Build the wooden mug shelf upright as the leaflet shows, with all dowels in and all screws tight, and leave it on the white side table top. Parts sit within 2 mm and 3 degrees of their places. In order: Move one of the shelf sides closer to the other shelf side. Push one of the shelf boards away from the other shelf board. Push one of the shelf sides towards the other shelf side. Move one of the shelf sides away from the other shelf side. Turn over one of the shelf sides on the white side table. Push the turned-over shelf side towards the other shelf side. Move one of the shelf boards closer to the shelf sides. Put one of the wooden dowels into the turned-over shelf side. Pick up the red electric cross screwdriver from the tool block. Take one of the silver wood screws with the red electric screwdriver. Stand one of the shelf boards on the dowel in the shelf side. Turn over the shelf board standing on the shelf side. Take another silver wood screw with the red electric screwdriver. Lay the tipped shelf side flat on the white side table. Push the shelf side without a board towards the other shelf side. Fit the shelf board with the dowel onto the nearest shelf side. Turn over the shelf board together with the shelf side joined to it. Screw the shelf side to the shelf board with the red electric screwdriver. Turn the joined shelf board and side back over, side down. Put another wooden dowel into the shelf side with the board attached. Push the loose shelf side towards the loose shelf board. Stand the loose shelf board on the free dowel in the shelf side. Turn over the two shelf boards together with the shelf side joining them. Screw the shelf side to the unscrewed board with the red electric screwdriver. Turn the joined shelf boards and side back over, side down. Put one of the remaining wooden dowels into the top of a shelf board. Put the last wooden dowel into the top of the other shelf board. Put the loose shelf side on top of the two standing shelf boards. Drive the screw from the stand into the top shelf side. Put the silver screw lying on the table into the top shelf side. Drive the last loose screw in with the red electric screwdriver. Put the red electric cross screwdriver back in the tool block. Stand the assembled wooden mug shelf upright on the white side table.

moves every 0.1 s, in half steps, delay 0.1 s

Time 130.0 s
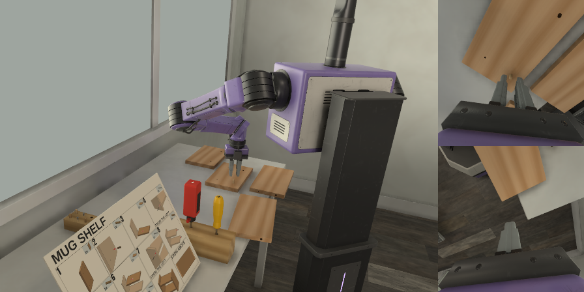C520 R604641662500600500417500556000e672583612 L527658605500600501599500510020e473580544

L500372500
L500372500
L500378500
L501410498
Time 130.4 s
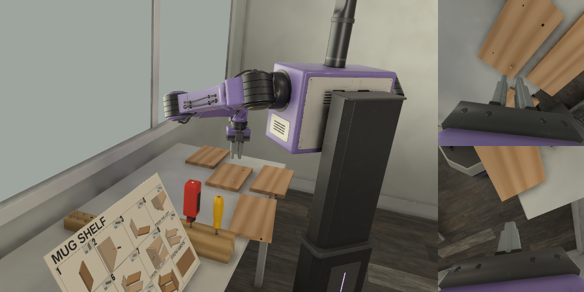C520 R604641662500600500417500556000e672583612 L527637605500600501599500510020e469572544

hold
hold
L500494500498500499500
hold
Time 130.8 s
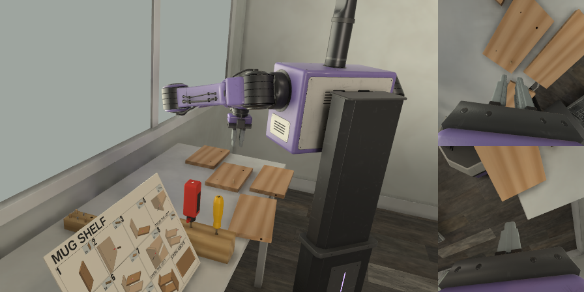C520 R604641662500600500417500556000e672583612 L527626604499600501599500510020e468567545

hold
L500500500
B498500503
B491500513
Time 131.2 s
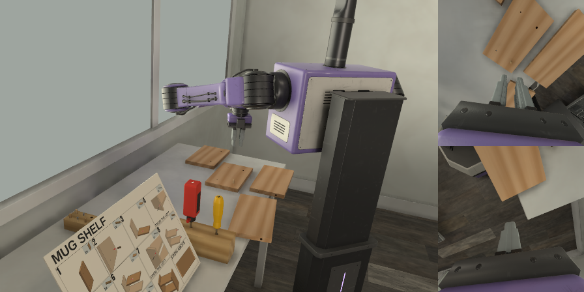C520 R604641662500600500417500556000e672583612 L527626604500600500599500510020e468566545

B481500527
R498496495 L499498493 B470499542
B462498554
R497494492 B455497564
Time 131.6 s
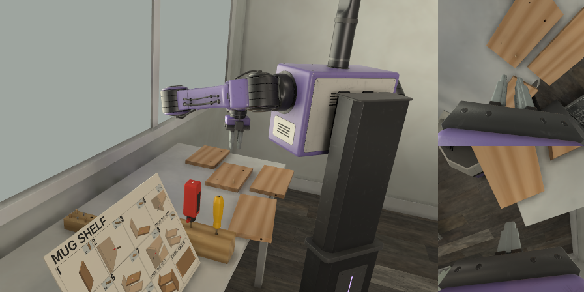C520 R597642656500600499414500551000e668583610 L524626594500600500599500517020e469567530

B450497570
R500500500500498500500 L500500500 B446496573
B445496575
B446496574
